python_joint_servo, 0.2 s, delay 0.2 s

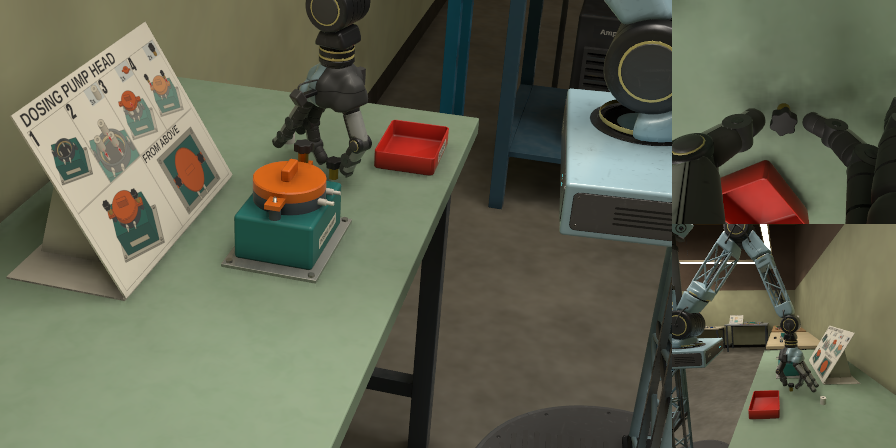R joints 10 31 -5 126 7 23 15, 555 -125 39, 0 0 -100, 82 -58 0, 39, tips 0 -32 176, 30 112 168, 0 30 178, -30 119 162. Torso joints 496. Camera 248 1566 856, 15 -86 -48, -98 -19 3
arm.servo_j([0.172, 0.536, -0.088, 2.207, 0.117, 0.405, 0.262])
arm.gripper.move(0.039)
arm.move_thumb(0.000, -0.032, 0.176)
arm.move_index(0.030, 0.112, 0.168)
arm.move_middle(0.000, 0.030, 0.178)
arm.move_ring(-0.030, 0.119, 0.162)
torso.move(0.496)

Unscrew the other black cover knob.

arm.servo_j([0.154, 0.473, -0.103, 2.205, 0.106, 0.470, 0.276])
arm.gripper.move(0.041)
arm.move_thumb(0.000, -0.034, 0.176)
arm.move_index(0.030, 0.125, 0.157)
arm.move_middle(0.000, 0.031, 0.178)
arm.move_ring(-0.030, 0.124, 0.157)
